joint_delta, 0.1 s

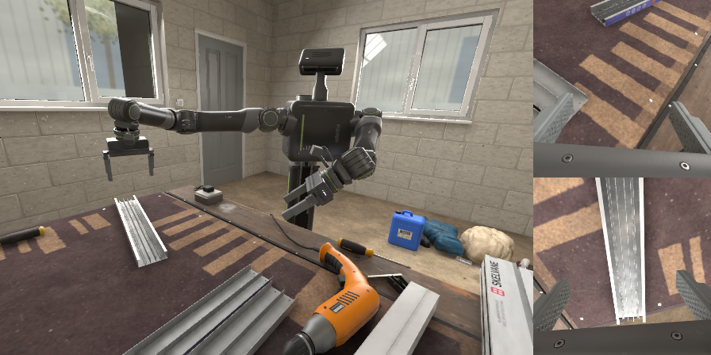R joints 14 87 66 75 -106 -53, 367 -724 992, -12 -7 -99, 50 -87 0, 110. L joints 69 -19 40 50 -86 113, 591 -240 971, -18 -77 -62, -97 22 0, 100. Torso joints 662. Camera 1187 -378 1236, -95 12 -29, 12 99 4

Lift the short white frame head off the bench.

R505502499500495499500 L502501503501496504500 T473
